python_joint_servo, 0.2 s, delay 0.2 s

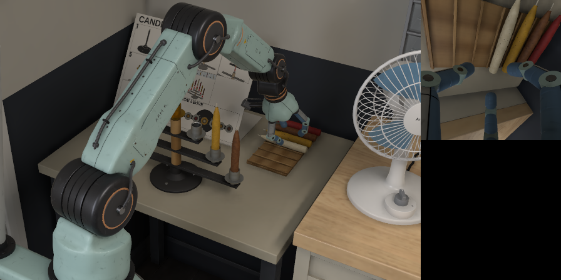R joints 8 38 81 -9 27 17, 650 -112 86, 38 -14 -91, 87 -26 41, 51, tips 0 -34 147, 29 17 146, -29 17 147. Torso joints 222. Base. Camera -771 -627 1039, 74 39 -55, 48 -88 2
arm.servo_j([0.131, 0.670, 1.422, -0.160, 0.474, 0.301])
arm.gripper.move(0.051)
arm.move_thumb(0.000, -0.034, 0.147)
arm.move_index(0.029, 0.017, 0.146)
arm.move_middle(-0.029, 0.017, 0.147)
torso.move(0.222)
base.move(0.000, 0.000, 0.000)

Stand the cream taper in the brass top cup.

arm.servo_j([0.112, 0.867, 0.973, -0.004, 0.915, -0.018])
arm.move_middle(-0.029, 0.017, 0.146)
